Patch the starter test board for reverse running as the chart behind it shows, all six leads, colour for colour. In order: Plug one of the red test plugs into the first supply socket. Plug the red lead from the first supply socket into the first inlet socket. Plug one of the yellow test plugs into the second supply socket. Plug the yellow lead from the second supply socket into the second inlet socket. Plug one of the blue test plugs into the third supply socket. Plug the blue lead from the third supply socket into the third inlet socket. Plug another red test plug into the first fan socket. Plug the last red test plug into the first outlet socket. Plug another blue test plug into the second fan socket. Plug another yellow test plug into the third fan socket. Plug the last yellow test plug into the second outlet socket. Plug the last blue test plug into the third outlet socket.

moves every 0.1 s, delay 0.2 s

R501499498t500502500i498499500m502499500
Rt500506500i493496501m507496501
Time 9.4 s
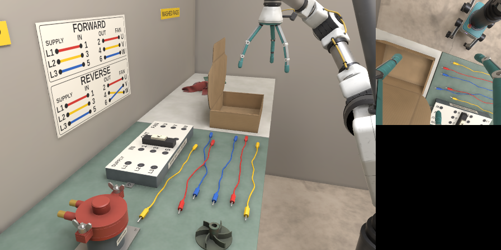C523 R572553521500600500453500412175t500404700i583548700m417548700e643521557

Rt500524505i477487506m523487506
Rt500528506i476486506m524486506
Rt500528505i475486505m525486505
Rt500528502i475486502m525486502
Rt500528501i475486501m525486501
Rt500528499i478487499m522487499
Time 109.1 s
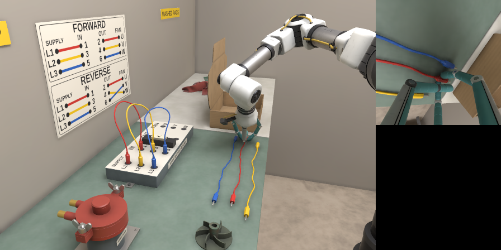C523 R556623506516584552525446580022t500528681i511506699m490505698e601522524

Rm512496497
hold
hold
R501490498
R499478499500501501500
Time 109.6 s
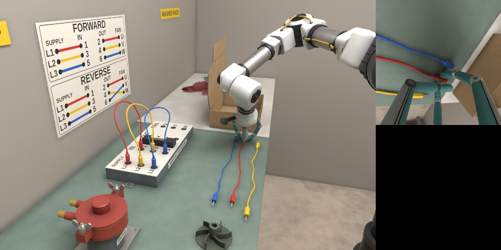C523 R556623506516584552525445580021t500528681i511504699m490504699e601522524

R493463500498504505500
R485454500497509510500
R475457501494515516500
R466465502492519521500e524494503
R461472504490522525500e524498503
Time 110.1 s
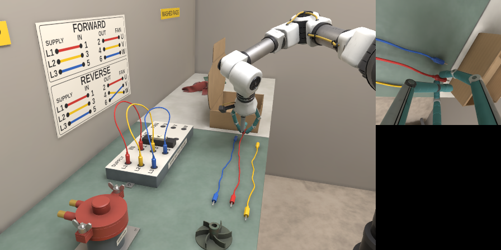C523 R553612506513586549533449580020t500528681i511502699m490501699e606519524

R459475504489523527500e524500503
R459476503489524527500
R459477503489524527500
R459478503490524527500
R459480504490524527500
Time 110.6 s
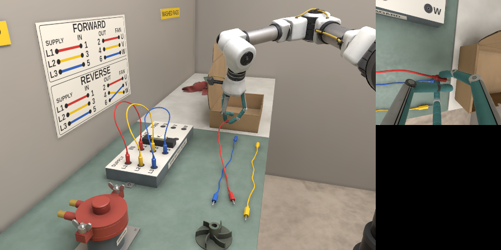C523 R536601507495593535570478568020t500528681i511502699m490501699e614518525

R459483505490524528500
R458485505489524528500
R458488506489524528500
R458491507489524528500
R457494508490524527500e499505500
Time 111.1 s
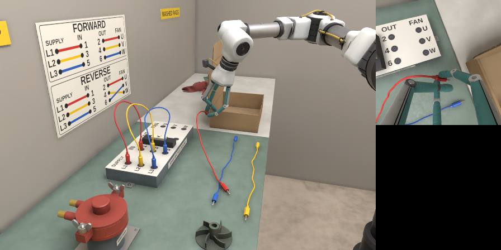C523 R516594509469591528590518540020t500528681i511501699m490502699e619519526

R457498508490524527500e495504500
R456500509490524527500e491504500
R456503510489524528500e487504499
R456504510489524528500e482506498
R455505510490523528500
